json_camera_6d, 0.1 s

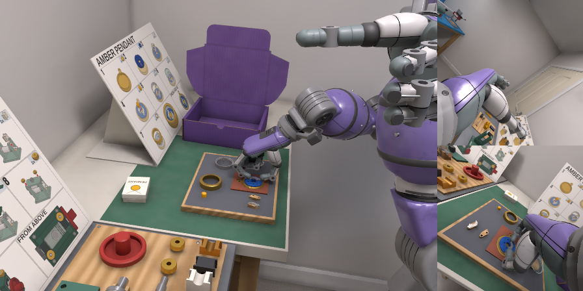R 85 81 940, -9 88 47, -99 -13 6, 9, tips 18 29 106, 18 64 108, 6 44 69, -10 41 62. L 103 -71 313, -94 14 -32, -35 -43 83, 96, tips 15 12 123, 21 -106 124, 4 -106 125, -13 -107 122. Base. Camera 540, 5 -88 -48
{"right": {"position": [0.085, 0.081, 0.940], "rotation": [-0.113, 0.458, -0.881, -0.990, -0.132, 0.059], "gripper": 0.009, "thumb": [0.018, 0.029, 0.106], "index": [0.018, 0.064, 0.108], "middle": [0.006, 0.044, 0.069], "ring": [-0.010, 0.041, 0.062]}, "left": {"position": [0.103, -0.071, 0.313], "rotation": [0.020, -0.889, -0.457, -0.346, -0.435, 0.831], "gripper": 0.096, "thumb": [0.015, 0.012, 0.123], "index": [0.021, -0.106, 0.124], "middle": [0.004, -0.106, 0.125], "ring": [-0.013, -0.107, 0.122]}, "base": [0.000, 0.000, 0.000]}

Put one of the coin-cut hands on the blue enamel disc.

{"right": {"position": [0.084, 0.083, 0.941], "rotation": [-0.113, 0.457, -0.882, -0.990, -0.132, 0.059], "gripper": 0.007, "thumb": [0.018, 0.031, 0.105], "index": [0.018, 0.062, 0.107], "middle": [0.006, 0.044, 0.069], "ring": [-0.010, 0.041, 0.062]}, "left": {"position": [0.103, -0.072, 0.313], "rotation": [0.020, -0.889, -0.457, -0.346, -0.435, 0.831], "gripper": 0.096, "thumb": [0.015, 0.012, 0.123], "index": [0.021, -0.106, 0.124], "middle": [0.004, -0.106, 0.125], "ring": [-0.013, -0.107, 0.122]}, "base": [0.000, 0.000, 0.000]}
